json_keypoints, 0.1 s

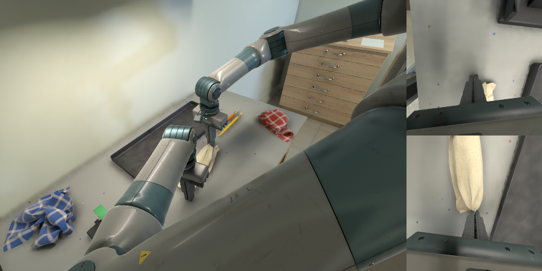R 552 60 795, 1 -4 -100, 100 3 1, 3. L 464 305 794, 0 0 -100, 97 24 1, 3. Base. Camera 194 531 1378, 48 -56 -67, -79 -61 -5
{"right": {"points": [550.8, 64.9, 915.1, 540.6, 60.0, 795.1, 563.2, 60.7, 795.2]}, "left": {"points": [463.3, 304.4, 913.7, 475.0, 307.5, 793.8, 452.8, 302.0, 793.7]}, "base": [0.0, 0.0, 0.000]}

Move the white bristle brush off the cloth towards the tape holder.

{"right": {"points": [550.8, 64.9, 914.8, 541.9, 60.1, 794.8, 561.9, 60.7, 794.9]}, "left": {"points": [462.6, 308.5, 913.6, 472.9, 311.1, 793.6, 453.4, 306.3, 793.5]}, "base": [0.0, -0.2, -0.001]}
